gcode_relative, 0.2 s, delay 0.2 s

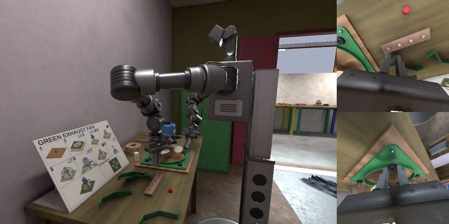R 307 -110 62, 21 48 -85, -90 43 1, 24. L 369 254 89, 0 0 -100, 49 87 0, 16. Base. Camera 51 950 459, 34 -93 -14, -94 -34 0

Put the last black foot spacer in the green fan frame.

T1 G91 G1 X0.4 Y0.4 Z-4.9 A0.0 B0.0 C0.0 S0.0
